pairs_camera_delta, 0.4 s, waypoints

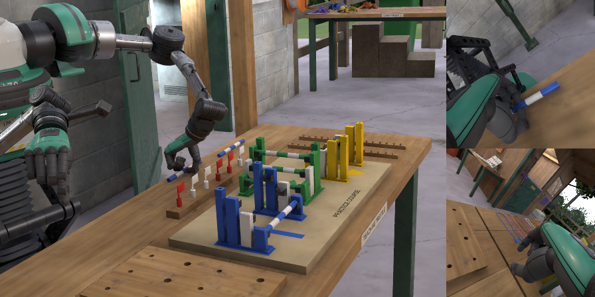R -280 85 1041, 14 98 -13, 16 -15 -98, 12, tips 15 28 124, 15 66 125, 6 43 74, -10 40 66, -21 39 60. L -106 73 1642, 7 95 31, 89 8 -45, 1, tips 18 -34 105, 19 -57 106, 6 -43 72, -10 -40 64, -21 -39 58. Base. Camera 1345, -6 -95 -30

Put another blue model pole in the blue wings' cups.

R: position x=+0 y=+0 z=+0 grip=-1 thumb thumb_x=+0 thumb_y=+0 thumb_z=+0 index index_x=+0 index_y=+0 index_z=+0 middle middle_x=+0 middle_y=+0 middle_z=+0 ring ring_x=+0 ring_y=+0 ring_z=+0 little little_x=+0 little_y=+0 little_z=+0 | L: position x=+0 y=-29 z=-11 rotation rx=-0.1 ry=-1.2 rz=-0.4 grip=-1 thumb thumb_x=+0 thumb_y=-4 thumb_z=-1 index index_x=+1 index_y=+4 index_z=-1 middle middle_x=+0 middle_y=+0 middle_z=-5 ring ring_x=+0 ring_y=+0 ring_z=-4 little little_x=+1 little_y=-1 little_z=-3 | base forward=+0 left=+0 turn_left=+0.0
